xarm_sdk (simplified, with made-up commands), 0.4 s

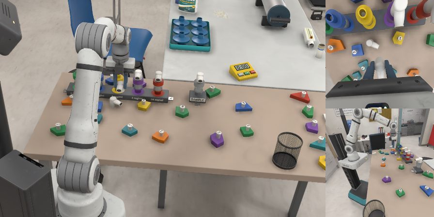R 561 216 145, 0 0 -100, 47 -88 0, 29. Base. Camera -646 -695 1109, 70 41 -58, 54 -84 5
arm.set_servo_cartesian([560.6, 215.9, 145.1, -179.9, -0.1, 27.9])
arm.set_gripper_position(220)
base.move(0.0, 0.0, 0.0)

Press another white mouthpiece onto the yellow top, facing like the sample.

arm.set_servo_cartesian([637.2, 288.7, 157.4, -179.7, -0.4, 28.0])
arm.set_gripper_position(118)
base.move(-0.2, 0.0, 0.0)
